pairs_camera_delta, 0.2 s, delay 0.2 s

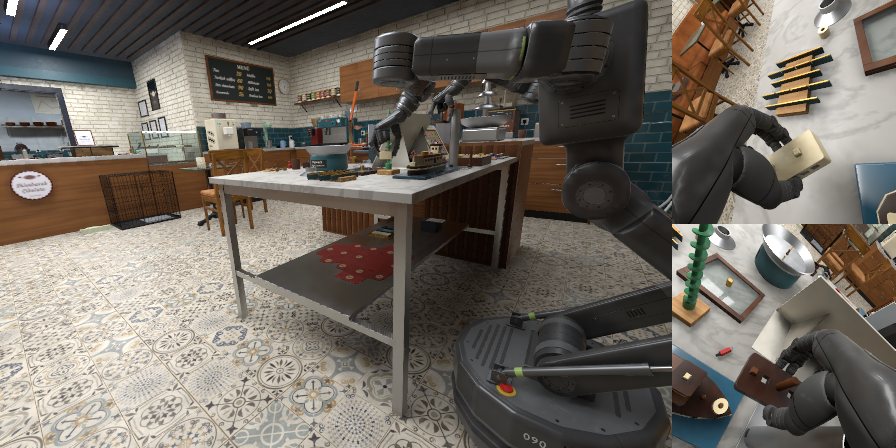R 450 -446 1232, 5 96 27, -78 -13 61, 45, tips 16 15 124, 24 75 126, 6 76 125, -10 42 56, -22 42 51. L 172 -245 987, 4 96 27, 97 3 -25, 35, tips 15 -20 124, 24 -71 125, 6 -70 125, -10 -42 56, -22 -42 51. Base. Camera 934, -4 -96 -27

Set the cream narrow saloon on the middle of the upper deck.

R: position x=+0 y=+0 z=+0 rotation rx=-0.2 ry=-0.1 rz=-0.1 grip=-15 thumb thumb_x=+0 thumb_y=+12 thumb_z=-1 index index_x=-1 index_y=-6 index_z=-1 middle middle_x=+0 middle_y=-5 middle_z=-1 ring ring_x=+0 ring_y=-1 ring_z=+0 little little_x=+0 little_y=+0 little_z=+0 | L: position x=+81 y=-60 z=+49 rotation rx=+0.5 ry=+11.5 rz=+3.0 grip=-14 thumb thumb_x=+1 thumb_y=-12 thumb_z=-2 index index_x=-1 index_y=+5 index_z=-1 middle middle_x=+1 middle_y=+5 middle_z=-1 ring ring_x=+0 ring_y=+0 ring_z=+0 little little_x=+1 little_y=+1 little_z=+1 | base forward=+0 left=+0 turn_left=+0.0
